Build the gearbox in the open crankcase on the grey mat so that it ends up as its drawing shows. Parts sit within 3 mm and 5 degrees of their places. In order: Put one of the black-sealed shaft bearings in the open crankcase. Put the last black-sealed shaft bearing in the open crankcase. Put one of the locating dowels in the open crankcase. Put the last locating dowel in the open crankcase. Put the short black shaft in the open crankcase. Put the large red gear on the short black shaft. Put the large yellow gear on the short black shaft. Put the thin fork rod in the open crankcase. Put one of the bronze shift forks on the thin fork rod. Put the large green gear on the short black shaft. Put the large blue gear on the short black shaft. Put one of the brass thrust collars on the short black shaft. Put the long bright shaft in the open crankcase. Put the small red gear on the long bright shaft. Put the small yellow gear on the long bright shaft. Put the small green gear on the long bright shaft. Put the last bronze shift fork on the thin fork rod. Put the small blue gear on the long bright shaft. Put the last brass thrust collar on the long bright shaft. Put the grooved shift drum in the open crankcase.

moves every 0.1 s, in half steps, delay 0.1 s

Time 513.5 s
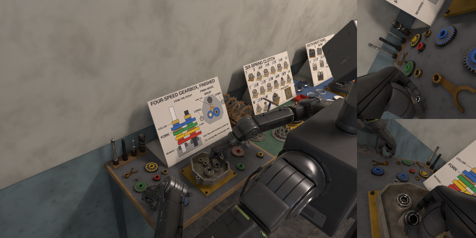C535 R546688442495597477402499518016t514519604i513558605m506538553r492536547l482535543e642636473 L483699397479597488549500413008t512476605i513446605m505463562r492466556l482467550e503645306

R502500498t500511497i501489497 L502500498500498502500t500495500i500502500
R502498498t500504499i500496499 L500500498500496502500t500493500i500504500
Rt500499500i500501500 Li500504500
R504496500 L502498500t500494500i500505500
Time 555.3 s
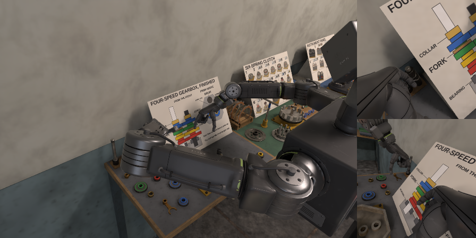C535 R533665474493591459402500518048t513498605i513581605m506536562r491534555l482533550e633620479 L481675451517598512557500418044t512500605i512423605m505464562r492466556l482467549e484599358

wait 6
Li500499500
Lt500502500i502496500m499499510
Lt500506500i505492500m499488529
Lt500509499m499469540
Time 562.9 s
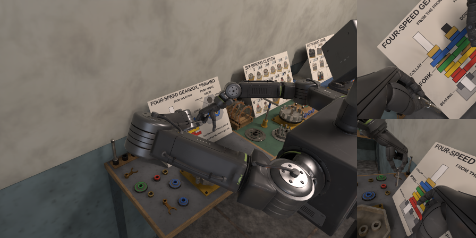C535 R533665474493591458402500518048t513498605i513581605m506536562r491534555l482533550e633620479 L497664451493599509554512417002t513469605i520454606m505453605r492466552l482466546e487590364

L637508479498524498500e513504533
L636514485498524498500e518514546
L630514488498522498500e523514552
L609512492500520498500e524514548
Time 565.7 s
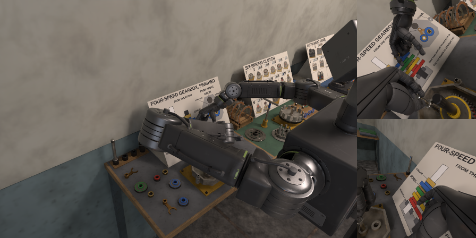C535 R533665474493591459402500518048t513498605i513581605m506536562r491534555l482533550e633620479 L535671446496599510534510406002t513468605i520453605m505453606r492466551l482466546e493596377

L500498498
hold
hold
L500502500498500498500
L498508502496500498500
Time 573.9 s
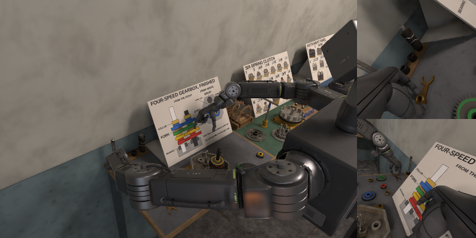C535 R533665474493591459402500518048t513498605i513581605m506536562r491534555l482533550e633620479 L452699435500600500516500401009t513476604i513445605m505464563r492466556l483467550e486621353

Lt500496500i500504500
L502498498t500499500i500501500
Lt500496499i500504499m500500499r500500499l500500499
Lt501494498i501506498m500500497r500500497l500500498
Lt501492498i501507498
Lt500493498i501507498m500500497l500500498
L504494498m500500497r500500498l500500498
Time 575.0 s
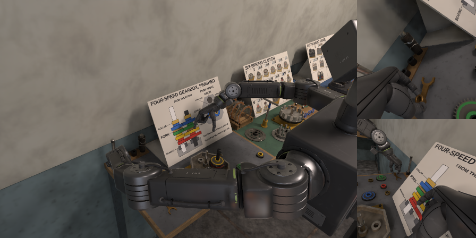C535 R533665474493591459402500518048t513498605i513581605m506536562r491534555l482533550e633620479 L454695435500600500512500401005t512473604i513447605m506463557r492466551l482467546e485619352

L585446514500542500500
L591446515500546500500
L591444515500546500500m500499499r499499499l500499499
L593446515500546498500
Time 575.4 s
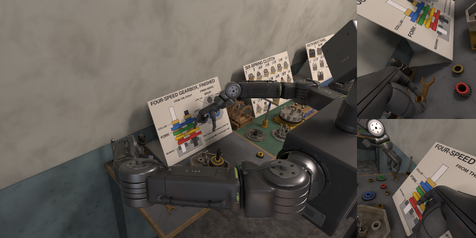C535 R533665474493591459402500518048t513498605i513581605m506536562r491534555l482533550e633620479 L468686438499600500487500401005t513473604i513447605m506463554r492466549l482466545e483613349

L593444515498546498500e501480510
Re496506498 L593446515498548498500e500480518
L593446515500548498500
L593448515500546498500
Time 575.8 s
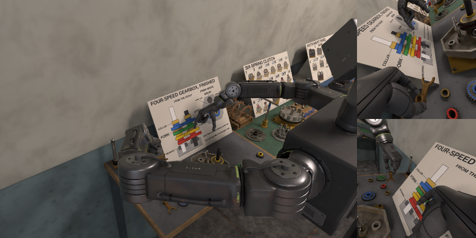C535 R533665474493591459402500518048t513498605i513581605m506536562r491534555l482533550e633620479 L484677440499600500461500408005t513473604i513447605m506462554r491465549l482465544e483610350

L595450515500546500500
L595454515500546500500
L597462515500548500500
L595470515498546498500e513496549
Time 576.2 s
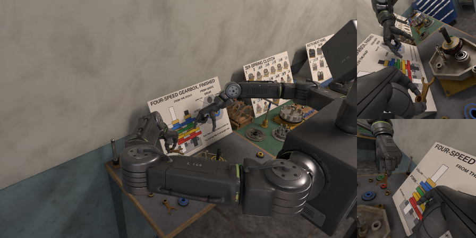C535 R533665474493591459402500518048t513498605i513581605m506536562r491534555l482533550e633621479 L499669443499600500437500422005t513473604i513447605m506462554r491465549l482465544e483607354

L599480517498546498500e517494556
L599490517498546498500
L599498515500544500500
L595504515500542500500
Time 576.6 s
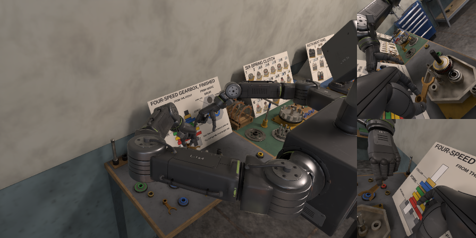C535 R533665474493591459402500518048t513498605i513581605m506536562r491534555l482533550e633621479 L516666447500600500418500443005t513473604i513447605m506462554r491465549l482465544e486606362

L579506511500536500500
L562506508500528498500
L536504503
hold
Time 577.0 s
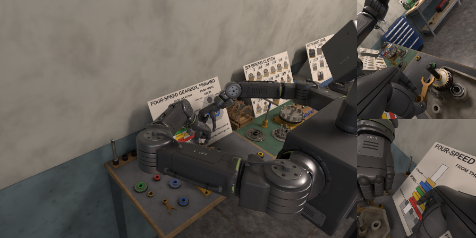C535 R533665474493591459402500518048t513498605i513581605m506536562r491534555l482533550e633621479 L529667449500600500408500461005t513473604i513447605m506462554r491465549l482465544e490608371

hold
hold
hold
hold
hold
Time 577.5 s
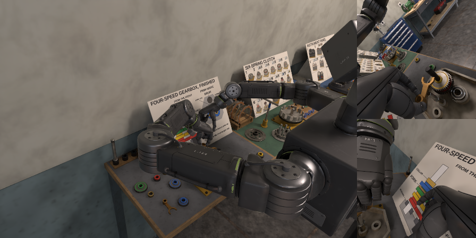C535 R533665474493591459402500518048t513498605i513581605m506536562r491534555l482533550e633621479 L530667449500600500408500462005t513473604i513447605m506462554r491465549l482465544e490609372

hold
L500500496
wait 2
L500498498
hold
L500498498
L504500496498502500500
L513500491492502495500
L521502488489502493500
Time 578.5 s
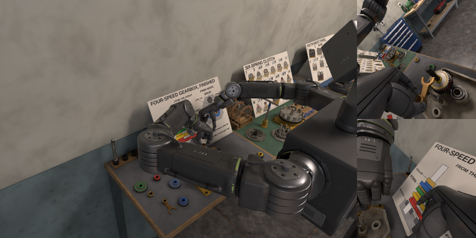C535 R533665474493591459402500518048t513498605i513581605m506536562r491534555l482533550e633621479 L530668449500600500407500462005t513473604i513447605m506462554r491465549l482465544e490609372

L523502488489502493500
L519504490491502493500
L511508495494500495500e507500513
L504512496e505502509
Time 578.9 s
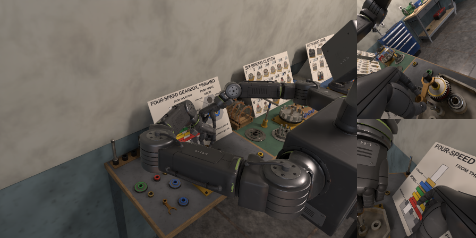C535 R533665474493591459402500518048t513498605i513581605m506536562r491534555l482533550e633621479 L534668447505600493407502463005t513473604i513447605m506462554r491465549l482465544e491610374

L500512496
L500516496
L500522498
L502528498
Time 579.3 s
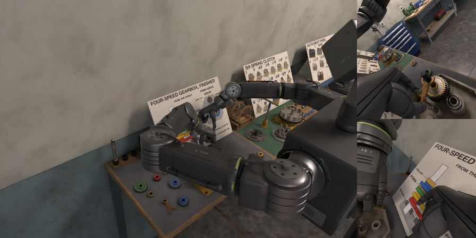C535 R533665474493591459402500518048t513498605i513581605m506536562r491534555l482533550e633621479 L534671447505600492407502463005t513473604i513447605m506462554r491465549l482465544e492611374

L502530498
L502524498
hold
L500504498
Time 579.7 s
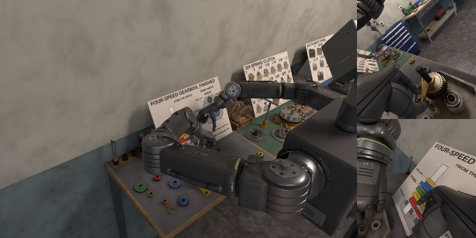C535 R533665474493591459402500518048t513498605i513581605m506536562r491534555l482533550e633621479 L534676447505600492407502463005t513473604i513447605m506462554r491465549l482465544e493614375

hold
hold
hold
L498500498500502500500
L498500498500506500500
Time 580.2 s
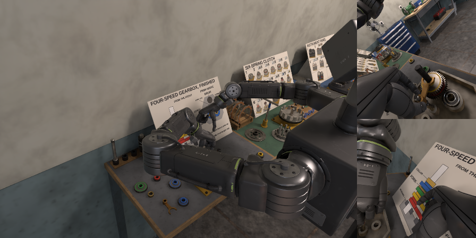C535 R533665474493591459402500518048t513498605i513581605m506536562r491534555l482533550e633621479 L534676447505600492407502463005t513473604i513447605m506462554r491465549l482465544e493614375

hold
hold
hold
hold
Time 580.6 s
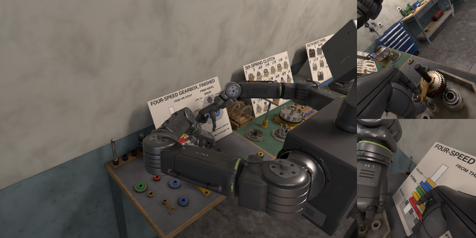C535 R533665474493591459402500518048t513498605i513581605m506536562r491534555l482533550e633621479 L534677447505600492406502465005t513473604i513447605m506462554r491465549l482465544e493615375

L500500498500498500500
L500504498
L500506498
L500508498
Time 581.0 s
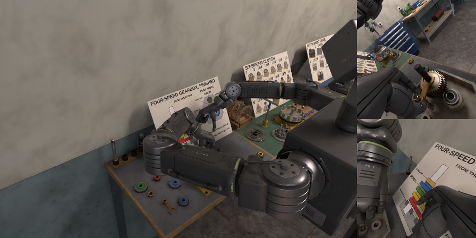C535 R533665474493591459402500518048t513498605i513581605m506536562r491534555l482533550e633621479 L534677447505600492406502465005t513473604i513447605m506462554r491465549l482465544e493615375

L502508498
L502506498
hold
L500500496
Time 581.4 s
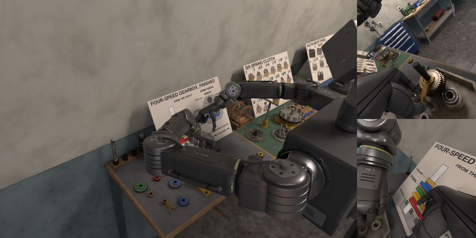C535 R533665474493591459402500518048t513498605i513581605m506536562r491534555l482533550e633621479 L534678447505600492406502465005t513473604i513447605m506462554r491465549l482465544e493616375

hold
hold
hold
L500498498t501495499i501505499
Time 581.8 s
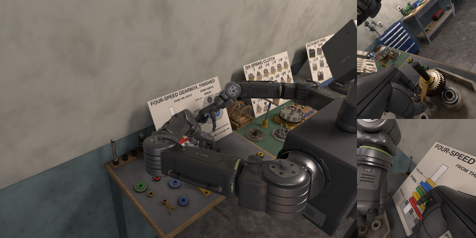C535 R533665474493591459402500518048t513498605i513581605m506536562r491534555l482533550e633621479 L534679447505600492406502465005t513473604i513447605m506462554r491465549l482465544e493616375

L500496498t500499500i500502500
Lt500501500i500499500
L498496498500498500500t500501500i500499500
L486486501500494500500t500502500i500498500
L467476505498486500500t500503500i500498500
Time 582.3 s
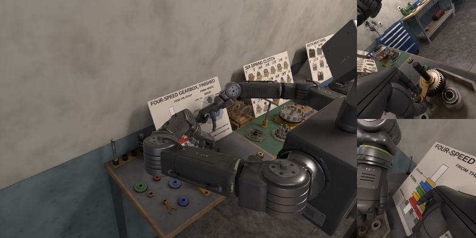C535 R533665474493591459402500518048t513498605i513581605m506536562r491534555l482533550e633621479 L534678447505600492407502464008t513474604i513445605m506462554r491465549l482465544e493616375

L439470508498476500500t500507500i500494500m500500502r500500501l500500501
L415472508496466500500t500512500i500487499m500501504l500502502e486484483
L402484499496460498500t500516500i500484500m500501506r501502503l500501502e481486468
L397496486494456495500t500515500i500486500m500501506r501502503l501502503e479496462
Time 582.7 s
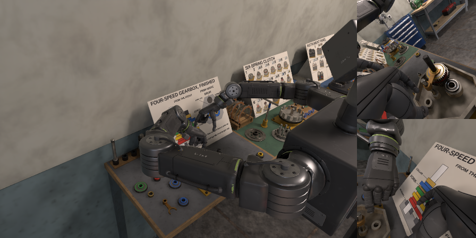C535 R533665474493591459402500518048t513498605i513581605m506536562r491534555l482533550e633621479 L523674449507599491413501450021t513483605i513436605m506463556r491465550l482466545e491614373

L398512470496456496500i500493500r500502503e477504448
L400524456496456496500r500500502l501501502e477512442
L400532448496456496500m500500501e478510436
L401534444496456496500t500501500r500500501l500500501
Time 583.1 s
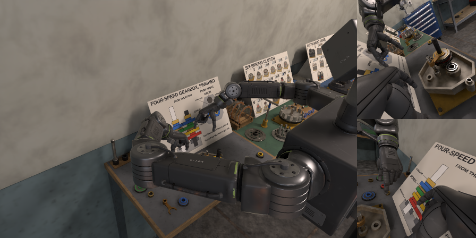C535 R533665474493591459402500518048t513498605i513581605m506536562r491534555l482533550e633620479 L505676444513599491429502429038t513495605i513426605m506464561r492467553l482468548e487613364

L403534445496458496500r500500501l500500501
L403532445494458495500r500500501l500500501
L405532445494458495500l500500501
L405534445494456495500r500499501
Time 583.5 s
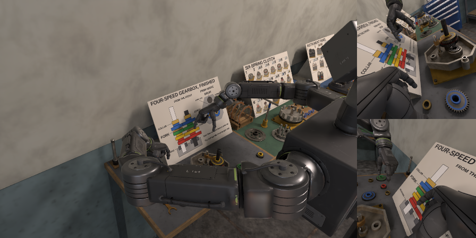C535 R533665474493591459402500518048t513498605i513581605m506536562r491534555l482533550e633621479 L488682435518598492450502413039t513496605i513426605m506464562r492467554l482468549e484616352

L407534447496458498500e497508468
L410532449496460498500l500499501
L426526457496466498500
L445520467498474498500
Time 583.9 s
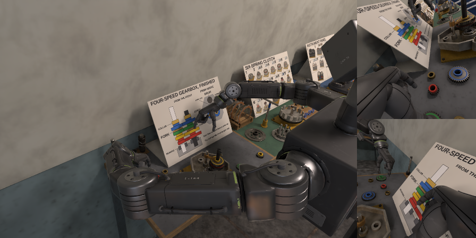C535 R533665474493591459402500518048t513498605i513581605m506536562r491534555l482533550e633621479 L471688426522597495473501404039t513496605i513426605m506464562r492466555l482467550e483617345

L470508481
hold
hold
L502498498
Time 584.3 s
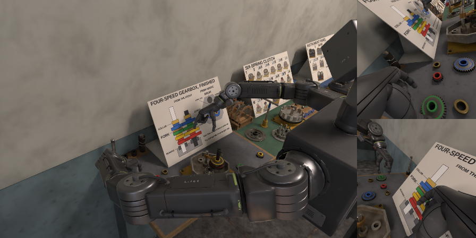C535 R533665474493591459402500518048t513498605i513581605m506536562r491534555l482533550e633621479 L466690423524597496482501402039t513496605i513426605m506464562r492466555l482467550e483619343

hold
hold
hold
L504498500
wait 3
L507514495
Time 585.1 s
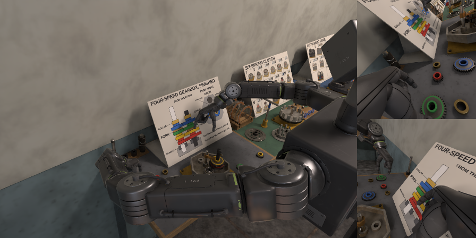C535 R533665474493591459402500518048t513498605i513581605m506536562r491534555l482533550e633621479 L466690423524597496482500402039t513496605i513426605m506464562r492466555l482467550e483619343

L509532491
L513544489
L513546491
L511538493
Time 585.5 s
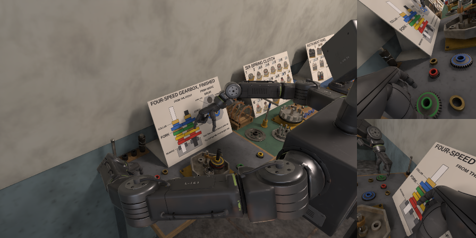C535 R533665474493591459402500518048t513498605i513581605m506536562r491534555l482533550e633621479 L467694422524597496482501402039t513496605i513426605m506464562r492466555l482467550e484621343

L509528495
L506514497
L504506498
hold
